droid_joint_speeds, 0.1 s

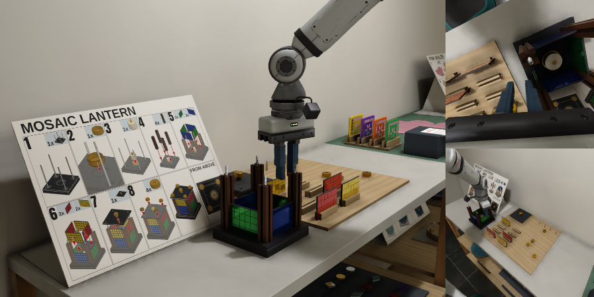R joints -23 35 99 0 46 49, 569 215 119, 0 0 -100, 44 90 0, 18. Torso joints 544. Camera 119 1107 423, 55 -80 -24, -83 -56 -2

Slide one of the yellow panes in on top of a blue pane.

[0.28, -0.04, 0.06, 0.04, -0.02, 1.26, 0.84, 0.000]
